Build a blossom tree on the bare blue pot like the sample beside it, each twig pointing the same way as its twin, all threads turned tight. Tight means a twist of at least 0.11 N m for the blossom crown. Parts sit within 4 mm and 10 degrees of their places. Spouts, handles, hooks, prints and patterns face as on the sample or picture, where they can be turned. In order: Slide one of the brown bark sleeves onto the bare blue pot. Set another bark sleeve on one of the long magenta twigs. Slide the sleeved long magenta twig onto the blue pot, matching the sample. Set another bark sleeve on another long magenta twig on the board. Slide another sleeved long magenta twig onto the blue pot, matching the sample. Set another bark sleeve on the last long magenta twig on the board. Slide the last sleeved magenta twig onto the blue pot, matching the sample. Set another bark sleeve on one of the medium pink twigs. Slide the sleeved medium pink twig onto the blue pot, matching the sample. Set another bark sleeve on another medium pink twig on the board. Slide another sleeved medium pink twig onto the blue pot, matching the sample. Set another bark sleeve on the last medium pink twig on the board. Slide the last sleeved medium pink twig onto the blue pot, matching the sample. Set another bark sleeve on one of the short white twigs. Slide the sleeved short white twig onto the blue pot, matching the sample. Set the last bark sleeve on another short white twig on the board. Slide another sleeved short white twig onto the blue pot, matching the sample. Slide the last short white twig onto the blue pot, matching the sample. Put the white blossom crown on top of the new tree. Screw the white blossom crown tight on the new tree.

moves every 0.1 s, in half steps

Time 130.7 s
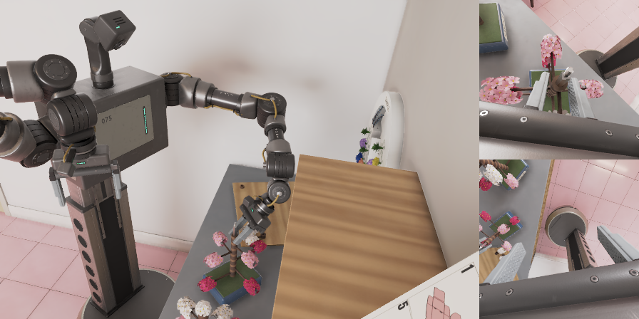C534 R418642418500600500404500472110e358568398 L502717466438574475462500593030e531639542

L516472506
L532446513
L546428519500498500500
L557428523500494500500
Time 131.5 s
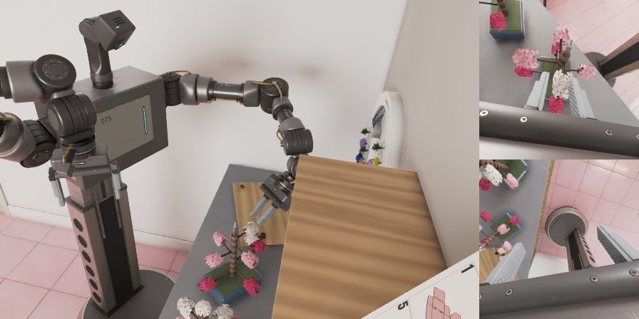C534 R418642417500600500404500472110e358568398 L521703473442574466449500586030e534631554

L569560553500448500500
L560562567500442500500
L548560577500440500500
L535556584500442498500
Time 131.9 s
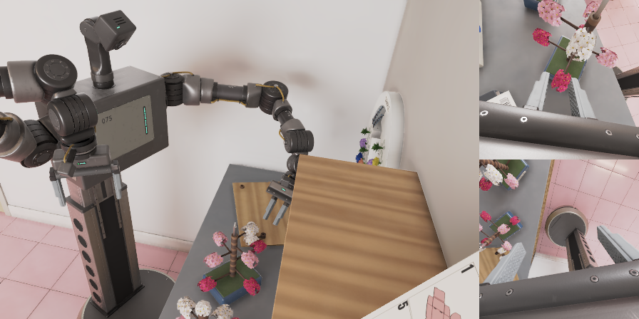C534 R419642418500600500404500472110e358568398 L534716486460574447420499560030e535642578

L527552584500442498500
L518550588500442500500
L511550594500442500500
L506548599500444500500
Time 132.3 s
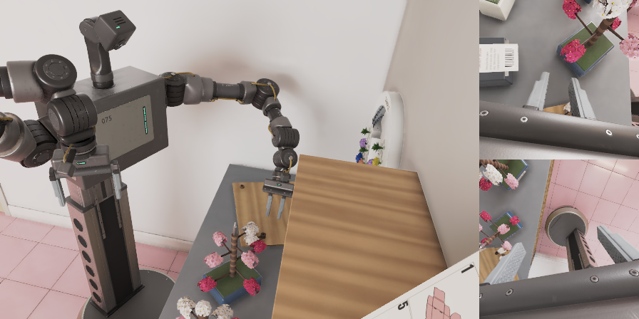C534 R418642418500600500404500472110e358568398 L538727504485575435403500522030e528649604

L501546603498444500500
L494544607498442500500
L488544610500442500500
L485542613500442500500
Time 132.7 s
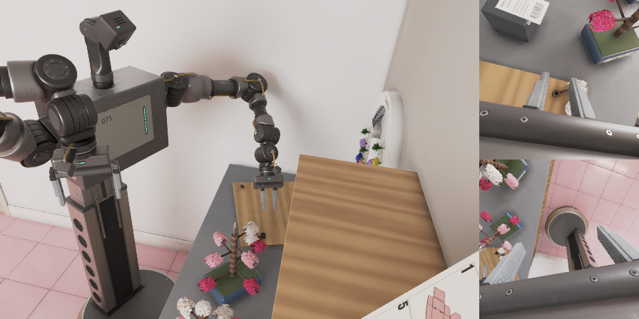C534 R418642418500600500404500472110e358568398 L537736526512574434402500482030e517651624

L483542615500442500500
L478540619500444500500
L475540622500444500500
L471540623500442498500
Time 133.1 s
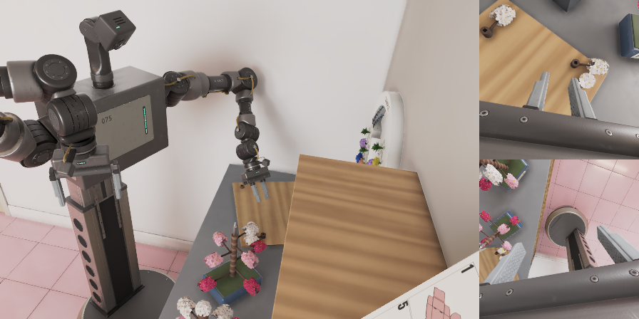C534 R418642418500600500404500472110e358568398 L533744551537574444417499444030e507649637

L469538623500442498500
L465536624500444500500
L465534624500444500500e490524502
L461534623500444498500e493538498
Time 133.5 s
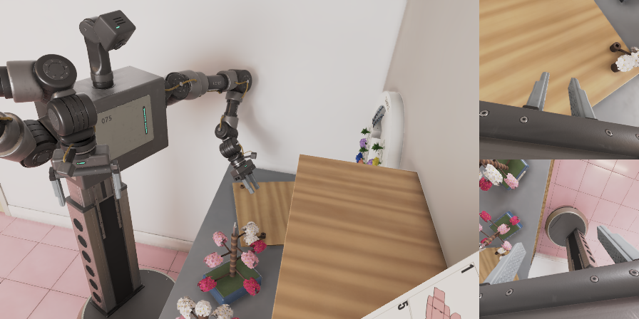C534 R418642418500600500404500472110e358568398 L525752576556575464446499416030e502652640

L460532621500446498500
L460532613502450500500
L465526599501456498500
L473520573500468498500e482534502
